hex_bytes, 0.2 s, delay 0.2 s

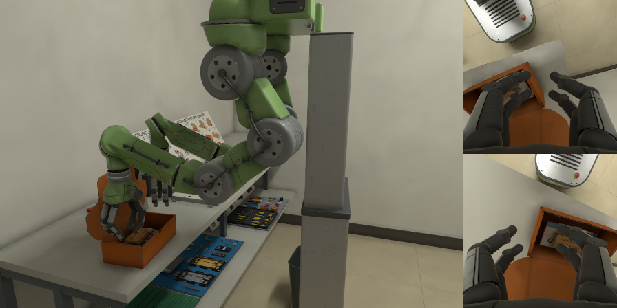R -245 461 1181, -1 100 -1, 2 -1 -100, 65, tips 19 -44 147, 18 37 147, -18 37 147, -18 -39 147. L -306 458 932, 0 100 0, -66 0 -75, 30, tips 18 23 146, 18 -23 146, -18 -23 146, -18 24 146. Base. Camera 596, 0 25 97, 100 2 0

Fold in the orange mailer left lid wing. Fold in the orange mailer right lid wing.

8287D77F77FE7FD7E0B29800868800800800800800800800800826800802800805800800800C44800800800800800800800800800800800800800800800
